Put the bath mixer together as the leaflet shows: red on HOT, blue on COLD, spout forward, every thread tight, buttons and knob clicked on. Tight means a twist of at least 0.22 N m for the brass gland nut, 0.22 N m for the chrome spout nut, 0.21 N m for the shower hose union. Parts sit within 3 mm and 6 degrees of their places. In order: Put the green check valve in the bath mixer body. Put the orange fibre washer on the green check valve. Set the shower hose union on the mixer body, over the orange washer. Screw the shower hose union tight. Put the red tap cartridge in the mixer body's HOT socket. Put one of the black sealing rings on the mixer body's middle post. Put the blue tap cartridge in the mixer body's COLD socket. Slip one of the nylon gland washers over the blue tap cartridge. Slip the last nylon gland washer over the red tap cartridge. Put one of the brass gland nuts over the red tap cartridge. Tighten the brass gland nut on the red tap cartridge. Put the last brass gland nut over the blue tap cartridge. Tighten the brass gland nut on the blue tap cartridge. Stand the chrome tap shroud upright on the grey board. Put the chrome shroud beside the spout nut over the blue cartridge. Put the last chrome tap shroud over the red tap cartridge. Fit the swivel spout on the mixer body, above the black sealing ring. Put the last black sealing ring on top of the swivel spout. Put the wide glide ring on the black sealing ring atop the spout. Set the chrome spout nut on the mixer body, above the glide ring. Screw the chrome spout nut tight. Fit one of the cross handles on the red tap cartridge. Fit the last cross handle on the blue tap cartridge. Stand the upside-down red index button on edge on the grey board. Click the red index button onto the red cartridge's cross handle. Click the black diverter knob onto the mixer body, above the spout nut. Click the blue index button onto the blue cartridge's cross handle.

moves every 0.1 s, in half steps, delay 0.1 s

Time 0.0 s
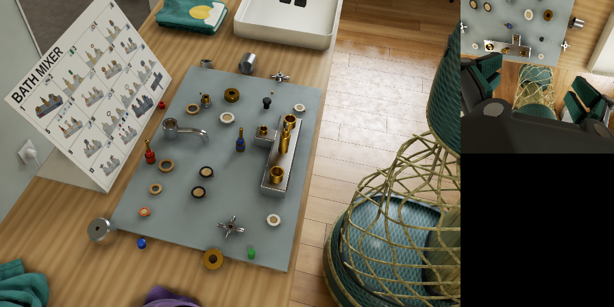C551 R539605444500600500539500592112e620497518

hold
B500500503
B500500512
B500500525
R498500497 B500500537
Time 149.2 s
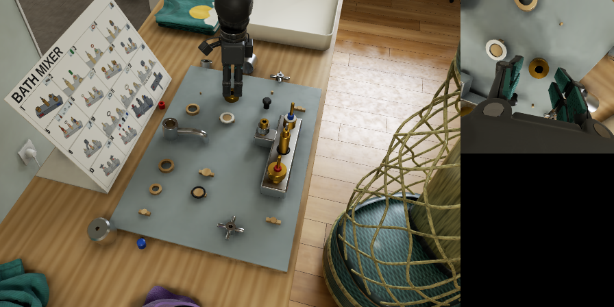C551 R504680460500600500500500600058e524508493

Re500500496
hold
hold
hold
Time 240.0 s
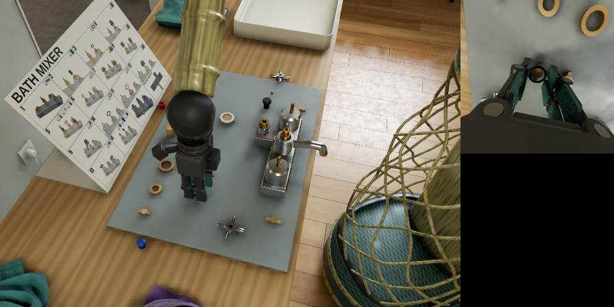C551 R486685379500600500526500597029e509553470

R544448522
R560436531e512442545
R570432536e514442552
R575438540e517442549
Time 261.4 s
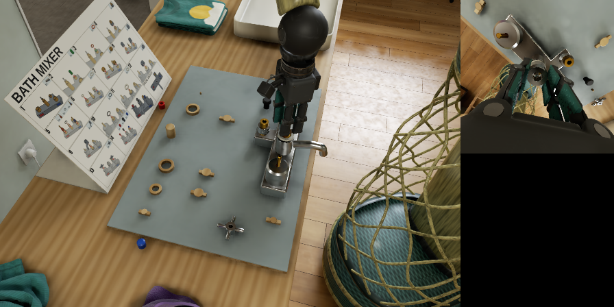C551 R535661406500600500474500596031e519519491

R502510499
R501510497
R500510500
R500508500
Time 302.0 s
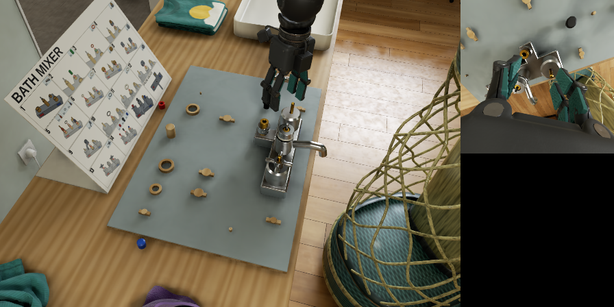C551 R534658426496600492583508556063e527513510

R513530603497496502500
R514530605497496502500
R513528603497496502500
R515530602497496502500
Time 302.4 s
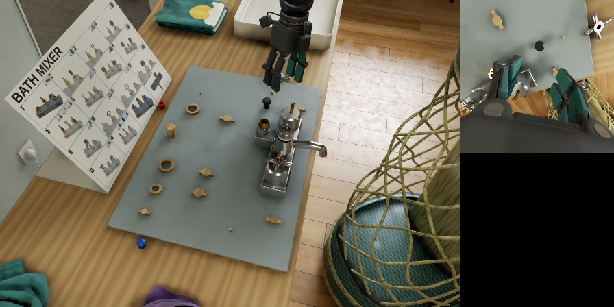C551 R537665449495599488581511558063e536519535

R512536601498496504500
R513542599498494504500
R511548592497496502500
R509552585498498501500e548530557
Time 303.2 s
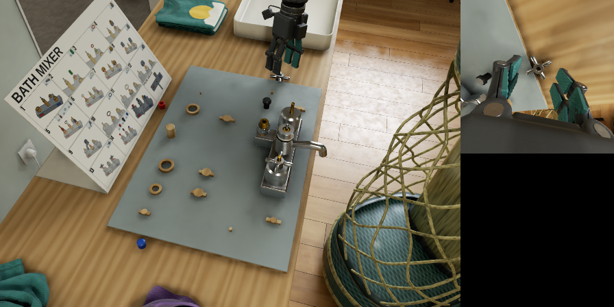C551 R541683483493598482577517562063e559532568

hold
hold
R500510496501502502500
R498524494500502504500
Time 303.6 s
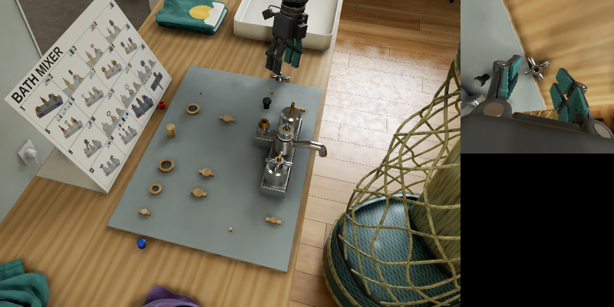C551 R541683484492598483577517561063e560532568

R498528494
R497524495499502503500
R498522494
R501518494
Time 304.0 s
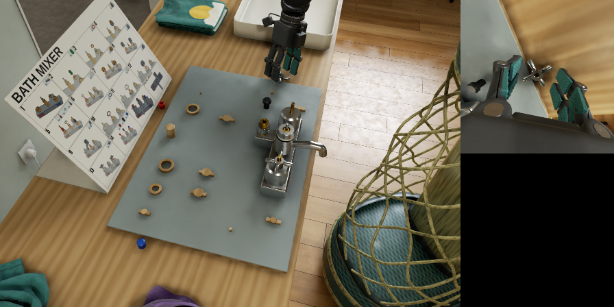C551 R540689483490598483578518560063e560541571

R501510497
hold
hold
R501498497500500500460
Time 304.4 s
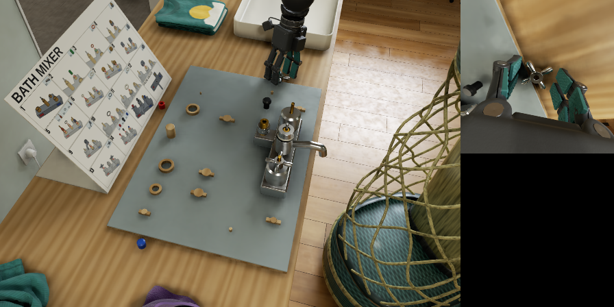C551 R540691482490598483578519560063e559545571

R501498497500500500460
R500498500500500500460
R500500500500500500460
R502500499500500500490
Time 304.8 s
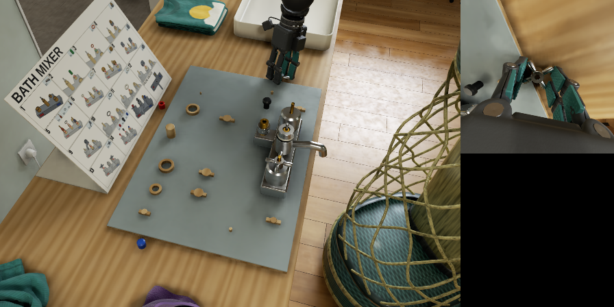C551 R540691482490598483578519560045e559544571

R502500499500500500490
R501500497500500500490
hold
hold
R500500500
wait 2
R500484500
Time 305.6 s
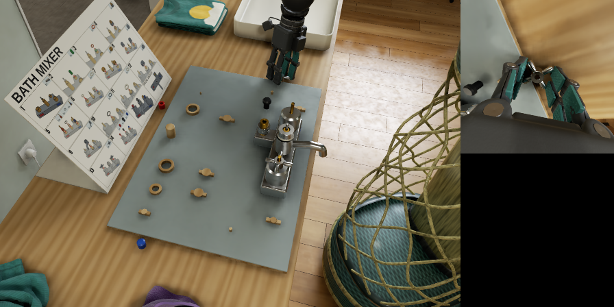C551 R540691482490598483578519560045e559544571

R502468499e507470496
R503460482502500499500
R502458458503502498500
R498452437505504497500
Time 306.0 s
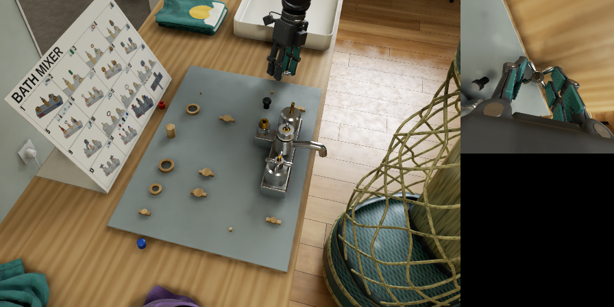C551 R540685481490598483578519560045e560540570

R499446423507506496500e439458434
R500444417508506495500e430452416
R501444412507506493500e433452410
R501444412506506494500
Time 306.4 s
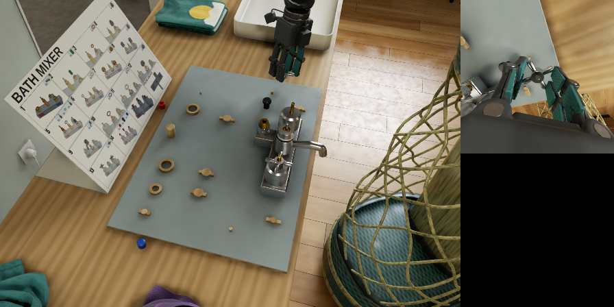C551 R540674466492599489581513558045e548531557

R500444415507506496500
R500448415507506496500
R498452411506506494500
R499464408507506493500
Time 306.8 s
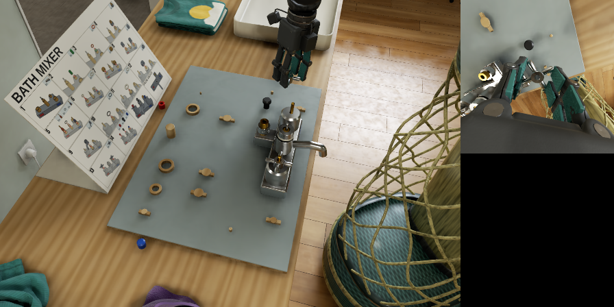C551 R541662447496600495584507554045e536521536

R499478413507506496500
R499498432505506497500
R500514455
R499512479
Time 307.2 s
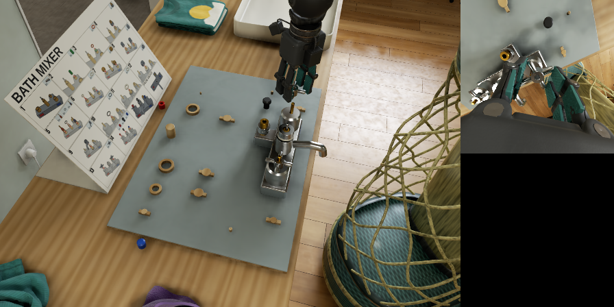C551 R541658429499600501586500550045e527515512

hold
hold
hold
hold
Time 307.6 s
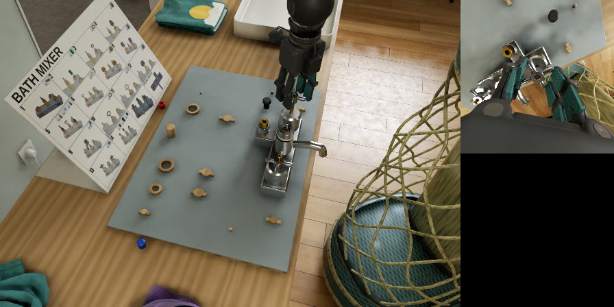C551 R540659427500600500587500550045e525516509

R501502497
R503502498
R503504498
R502508499
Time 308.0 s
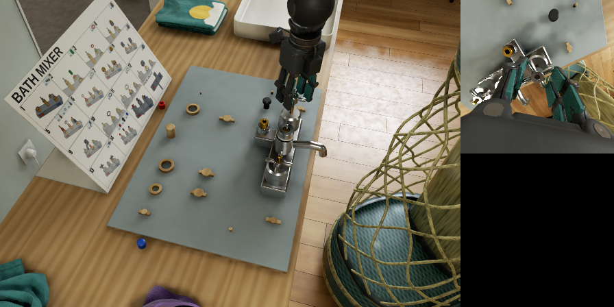C551 R541659426500600500587500550045e525516509

R500510500e496514500
R500510500
R500510500
R500510500
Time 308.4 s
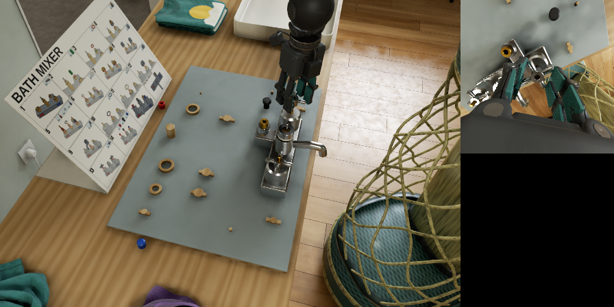C551 R541662426500600500587500550045e524518508

R502510499
R500510500
R500510500
R502510499
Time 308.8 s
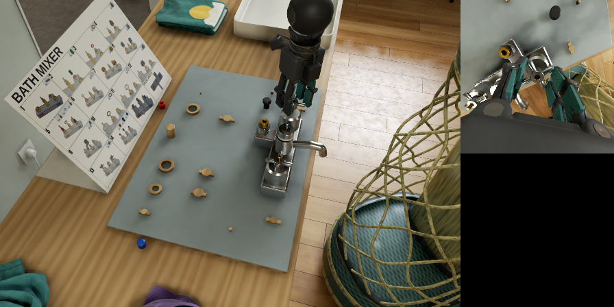C551 R541664426500600500586500550045e523520507

R502510499
R500510500
R500510500
R500510500
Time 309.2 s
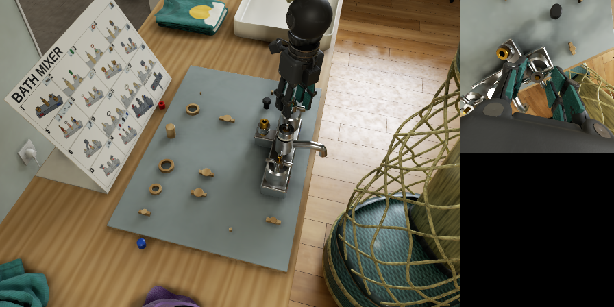C551 R541666426500600500587500550045e522522506

R502510499
R502510499
R500510500
R500500500
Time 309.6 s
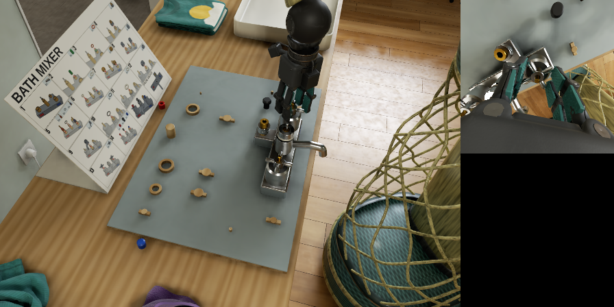C551 R541669426500600500587500550045e521523505

hold
hold
hold
hold
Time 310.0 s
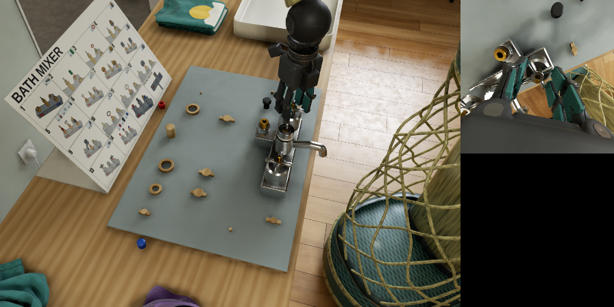C551 R541669426500600500587500550045e521523506

hold
R500500500500500500510
hold
hold
R502498499
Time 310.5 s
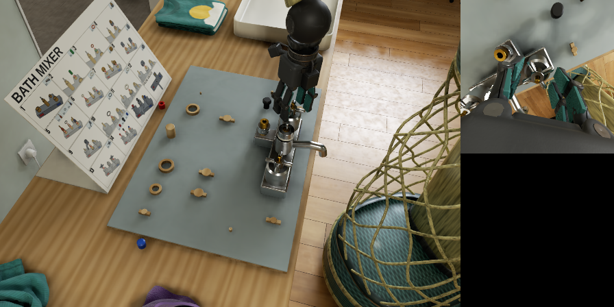C551 R541669426499600500587500550055e521523506

hold
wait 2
R499490498
R499480498
R502470499
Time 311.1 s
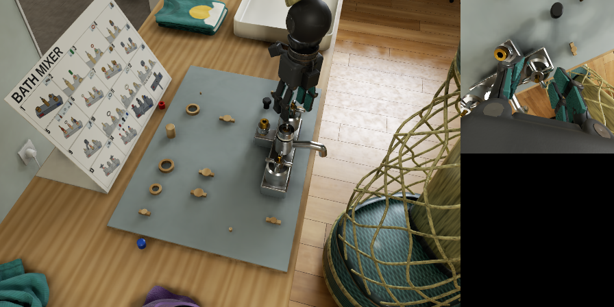C551 R541668426500600500587500550055e521522506

R498462501500500500477
R483460506499496498500
R464464511499488498500e523474533
R439484520501478497500e517492534
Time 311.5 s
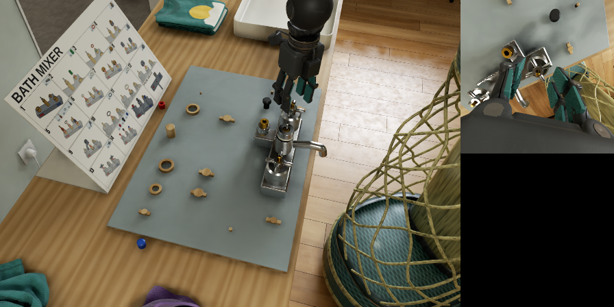C551 R539660427500600500586500551043e525516509

R417506526501472497500e509510532
R407522528499472498500e502524529
R406530531499474498500e498530527
R406532531499474498500e494536520
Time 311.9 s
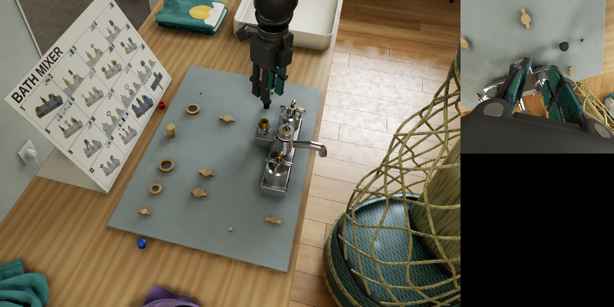C551 R523660432502600499575499566032e527517517

R405530529497474499500e494538520
R407530528498474501500e492540517
R406532531500474500500e491542515
R406532531499474498500e489544509
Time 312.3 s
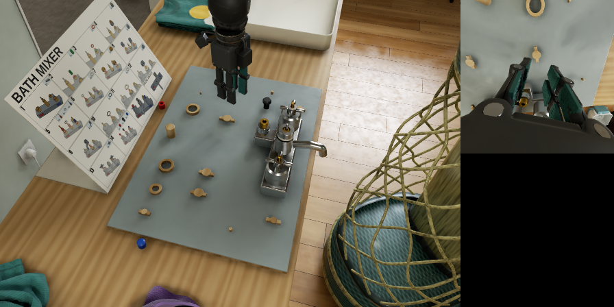C551 R502667438504600498560499580032e526526522

R408532530497474499500e489544505
R405530529498474501500e488548503
R407532528498474501500e487552501
R409532529498474501500e486552497
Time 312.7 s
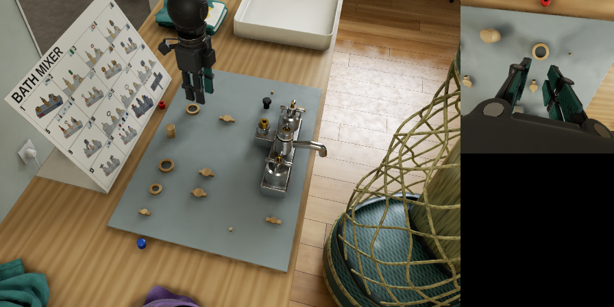C551 R481674445506600498543499590032e523537523

R416532527498474501500
R433528521500482500500
R455522512500490500500
R480512506
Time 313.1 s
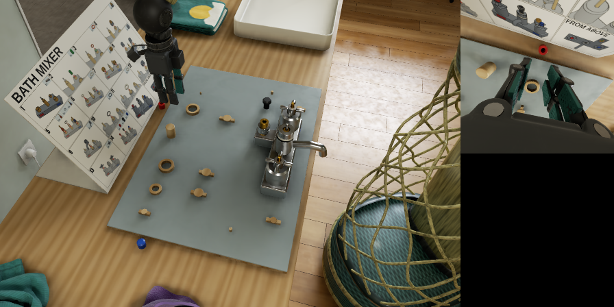C551 R463681451507600498527500596032e520547521

hold
hold
R501498497
hold
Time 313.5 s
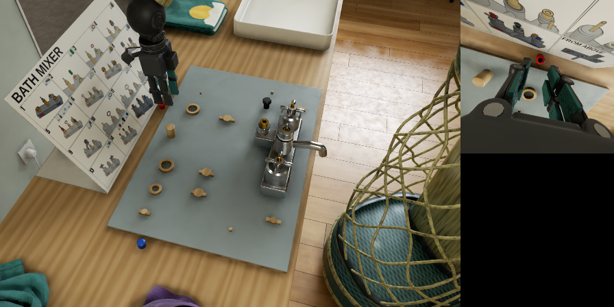C551 R460683452507600498525500597032e520549520

hold
R502516499
R500530500e494524494
R500534500
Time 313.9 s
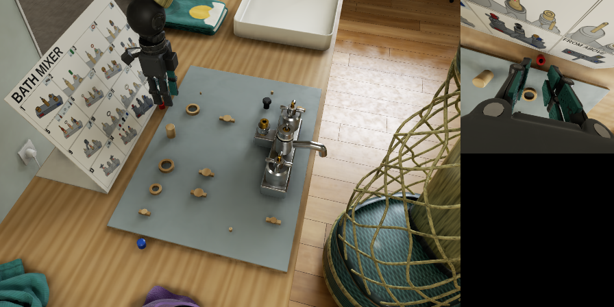C551 R460684452507600498525500597032e519549520

R500526500
R502514499
hold
hold
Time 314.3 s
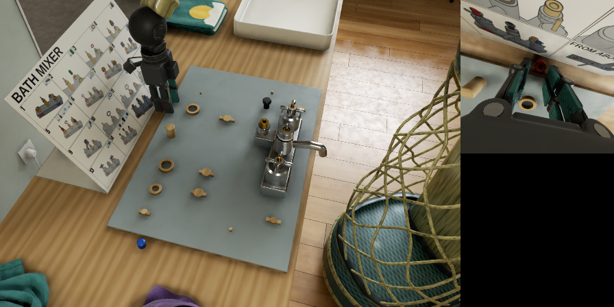C551 R460690452507600498525500597032e518553518

R502498499501500502468
hold
hold
hold
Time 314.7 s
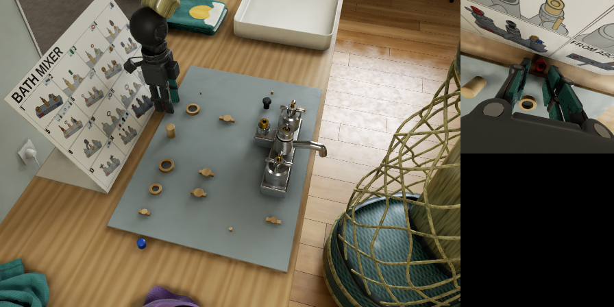C551 R460690452506600499525500597032e518553518

hold
hold
hold
hold
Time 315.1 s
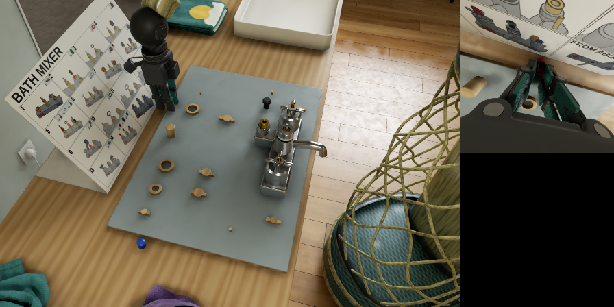C551 R460690452506600499525500597016e518553518

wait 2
R500488500
R502476499499502498500
R512470500492508491500
R523472499483516485500
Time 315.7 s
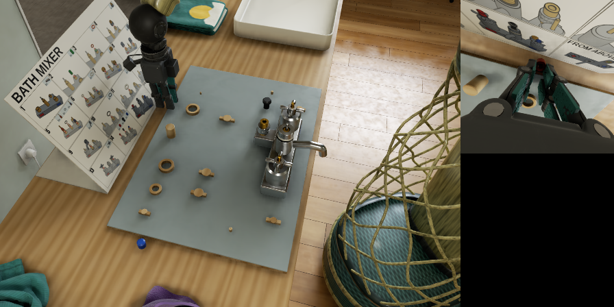C551 R460687452507600498526500597016e519551519

R531474500478520481500
R534480502479520478500e526524557
R529486501479520478500e522534550
R525490498479520478500
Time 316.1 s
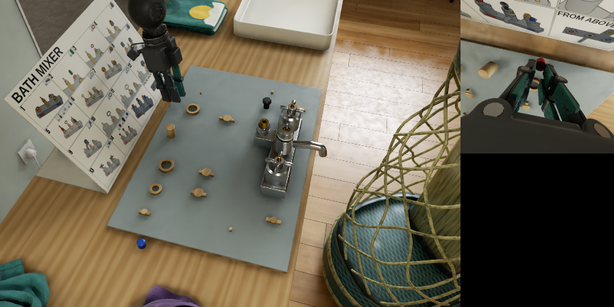C551 R466682452518597483539508592016e523554529

R522490498477520479500
R523494499477520479500
R522494501480520480500
R522496501480520480500
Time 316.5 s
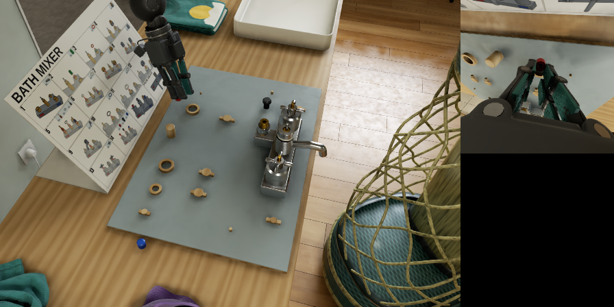C551 R471680452530589465554515583016e528560538

R523496499477520479500
R523498499477520479500
R523500499480520480500
R523498499480520480500e526538533
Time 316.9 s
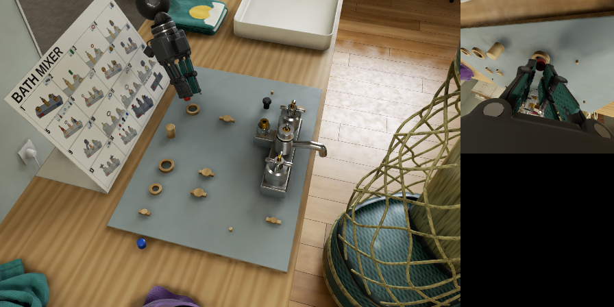C551 R476679452536577447568517571016e532567545

R523500499477520479500
R522500501477520479500
R522502501478520481500
R522504501478520481500
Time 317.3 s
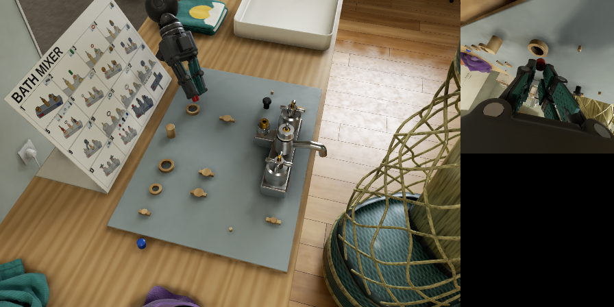C551 R480679452538561430581515557016e537575551

R521504499480520480500
R521504499480520480500
R528508499477522479500
R533516500477522479500
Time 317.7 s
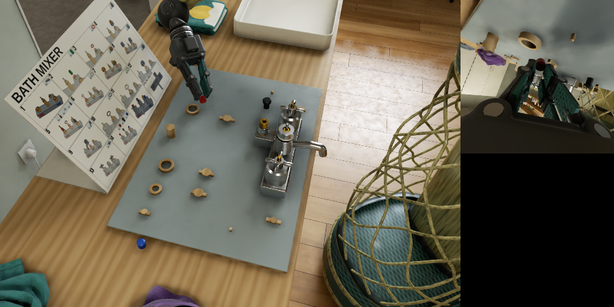C551 R485680452534544417590509542016e542581556

R533520503481520481500
R527520502483516485500
R516512499489510490500
hold
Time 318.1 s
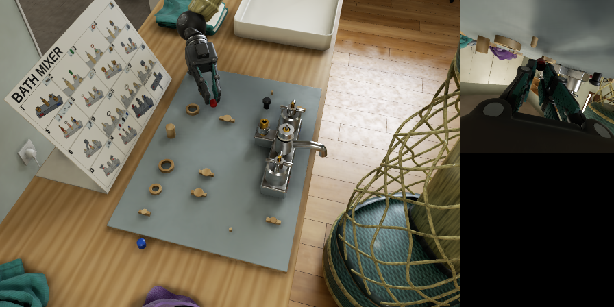C551 R491684453527526407596501528016e547588561

hold
hold
R502500499
R502504499
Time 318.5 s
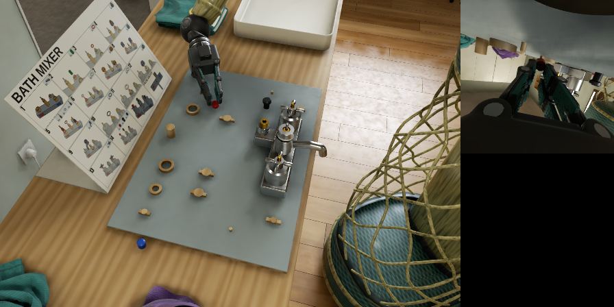C551 R492684453525524406597500526016e548589561

R502506499
R502506499
R499506498
R499506498
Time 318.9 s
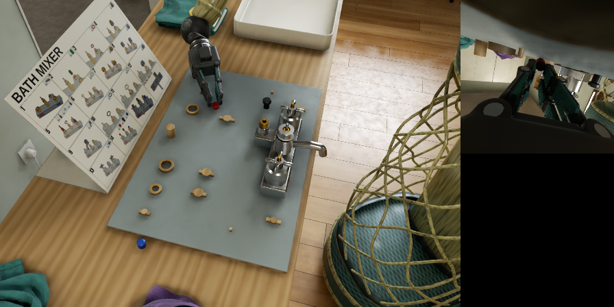C551 R492686453525524406597500526016e547590561

R502498499
R502498499
hold
hold
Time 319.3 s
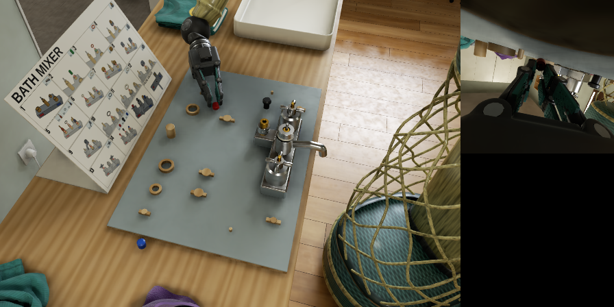C551 R492686453525524406597500526016e547590560

hold
hold
R499500498500500500516
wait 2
R502498499
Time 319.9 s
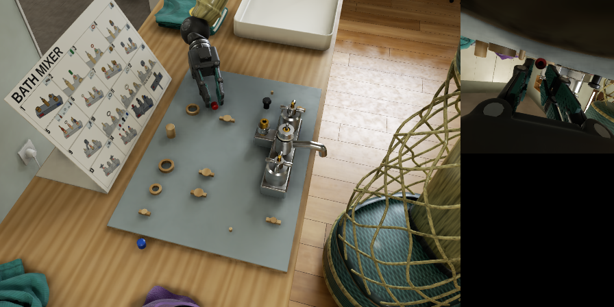C551 R492686453525524406597500526032e547590560

hold
hold
R501492497515500505500
R501486497531500509500
R501482497537500510500
